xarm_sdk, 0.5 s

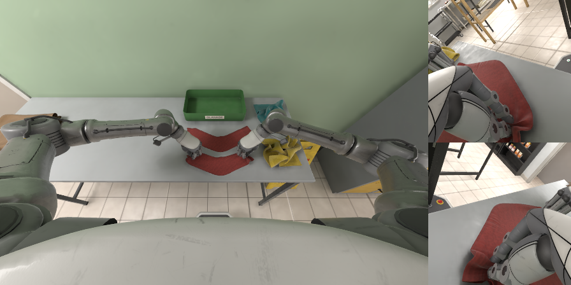R 456 -155 818, 0 2 -100, -40 92 2, 0, tips 17 43 135, 22 58 136, 6 57 136, -11 52 132. L 453 103 817, 0 -1 -100, 37 93 -1, 0, tips 17 -42 135, 27 -53 135, 5 -53 136, -11 -51 132. Base. Head 0 57. Camera 124 0 1454, 54 0 -84, 0 -100 0
right.set_servo_cartesian([455.8, -155.2, 817.6, 178.9, 0.2, -156.7])
right.set_gripper_position(0)
right.move_thumb(17.2, 42.8, 134.8)
right.move_index(22.4, 58.2, 136.2)
right.move_middle(6.1, 56.6, 136.0)
right.move_ring(-11.3, 51.8, 131.6)
left.set_servo_cartesian([452.6, 102.9, 817.5, -179.2, 0.2, 158.2])
left.set_gripper_position(0)
left.move_thumb(17.1, -42.3, 134.8)
left.move_index(27.2, -53.2, 135.3)
left.move_middle(4.7, -52.6, 135.9)
left.move_ring(-11.3, -51.0, 131.7)
base.move(0.0, 0.0, 0.0)
head.move(0.0, 57.2)

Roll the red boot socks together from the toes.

right.set_servo_cartesian([458.6, -155.5, 830.1, 179.3, -0.1, -157.2])
right.move_thumb(21.7, 77.4, 118.3)
right.move_index(21.1, 37.4, 126.7)
right.move_middle(5.7, 45.8, 130.4)
right.move_ring(-11.3, 52.4, 131.4)
left.set_servo_cartesian([455.6, 102.9, 830.9, -179.3, 0.0, 158.2])
left.set_gripper_position(4)
left.move_thumb(21.5, -77.1, 118.0)
left.move_index(20.4, -36.0, 126.6)
left.move_middle(5.5, -41.0, 129.3)
left.move_ring(-11.3, -50.9, 131.7)
head.move(0.1, 57.2)
